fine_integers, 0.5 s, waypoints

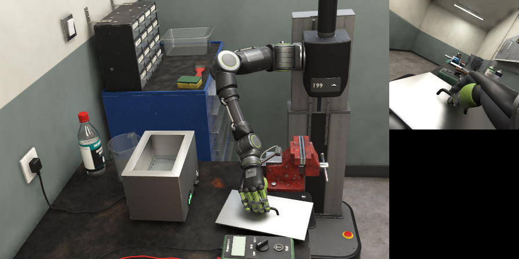R 612 -215 843, 42 29 -86, 91 -11 40, 0, tips 16 43 113, 25 63 113, 6 55 115, -11 54 111, -29 78 98. Camera 1613 -182 1668, -86 -19 -48, -16 98 -9
61196,-21463,84274,21411,20356,7938,0,1630,4273,11324,2461,6254,11264,568,5530,11490,-1104,5389,11107,-2855,7778,9849

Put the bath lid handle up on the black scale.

61187,-21493,84198,21344,20334,7864,1963,1636,3106,11275,2441,6948,11362,569,6644,11426,-1102,6428,11192,-2851,8297,9737
